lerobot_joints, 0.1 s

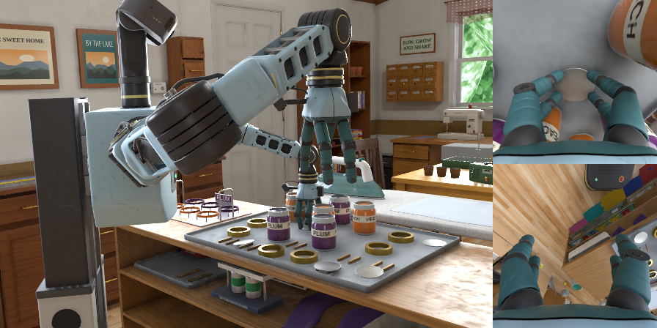R joints 129 76 -98 114 -68 114 132, 368 -331 315, 0 0 -100, 0 100 0, 112, tips 19 -66 131, 19 66 131, -19 66 131, -19 -66 131. L joints 92 53 -114 70 99 -70 -115, 544 392 24, 0 0 -100, 63 77 0, 31, tips 19 24 131, 19 -23 132, -19 -28 131, -19 29 131. Torso joints 699. Base. Camera 112 -1116 445, 15 98 -14, 99 -16 -4
{"right_j1.pos": 129.5, "right_j2.pos": 76.1, "right_j3.pos": -97.6, "right_j4.pos": 114.1, "right_j5.pos": -67.7, "right_j6.pos": 113.6, "right_j7.pos": 132.2, "right_grip.pos": 100, "right_thumb_x.pos": 18.6, "right_thumb_y.pos": -65.9, "right_thumb_z.pos": 131.1, "right_index_x.pos": 18.6, "right_index_y.pos": 65.8, "right_index_z.pos": 131.2, "right_middle_x.pos": -18.6, "right_middle_y.pos": 65.7, "right_middle_z.pos": 131.2, "right_ring_x.pos": -18.6, "right_ring_y.pos": -65.7, "right_ring_z.pos": 131.2, "left_j1.pos": 92.3, "left_j2.pos": 52.8, "left_j3.pos": -113.5, "left_j4.pos": 69.5, "left_j5.pos": 99.2, "left_j6.pos": -70.0, "left_j7.pos": -114.6, "left_grip.pos": 28, "left_thumb_x.pos": 18.9, "left_thumb_y.pos": 24.2, "left_thumb_z.pos": 131.1, "left_index_x.pos": 18.6, "left_index_y.pos": -22.9, "left_index_z.pos": 131.8, "left_middle_x.pos": -18.6, "left_middle_y.pos": -27.8, "left_middle_z.pos": 130.5, "left_ring_x.pos": -18.6, "left_ring_y.pos": 28.7, "left_ring_z.pos": 130.7, "t1.pos": 699.4, "forward.pos": 0.0, "left.pos": 0.0, "turn_left.pos": 0.0}

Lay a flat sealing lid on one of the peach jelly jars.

{"right_j1.pos": 129.5, "right_j2.pos": 76.0, "right_j3.pos": -97.6, "right_j4.pos": 114.1, "right_j5.pos": -67.7, "right_j6.pos": 113.6, "right_j7.pos": 132.2, "right_grip.pos": 100, "right_thumb_x.pos": 18.6, "right_thumb_y.pos": -65.8, "right_thumb_z.pos": 131.2, "right_index_x.pos": 18.6, "right_index_y.pos": 65.7, "right_index_z.pos": 131.2, "right_middle_x.pos": -18.6, "right_middle_y.pos": 65.7, "right_middle_z.pos": 131.2, "right_ring_x.pos": -18.6, "right_ring_y.pos": -65.7, "right_ring_z.pos": 131.2, "left_j1.pos": 92.6, "left_j2.pos": 52.9, "left_j3.pos": -113.5, "left_j4.pos": 69.7, "left_j5.pos": 99.1, "left_j6.pos": -70.4, "left_j7.pos": -114.5, "left_grip.pos": 14, "left_thumb_x.pos": 18.6, "left_thumb_y.pos": 13.9, "left_thumb_z.pos": 128.3, "left_index_x.pos": 18.6, "left_index_y.pos": -6.1, "left_index_z.pos": 126.9, "left_middle_x.pos": -18.6, "left_middle_y.pos": -17.6, "left_middle_z.pos": 128.7, "left_ring_x.pos": -18.6, "left_ring_y.pos": 17.9, "left_ring_z.pos": 128.8, "t1.pos": 699.3, "forward.pos": 0.2, "left.pos": -0.1, "turn_left.pos": 0.0}
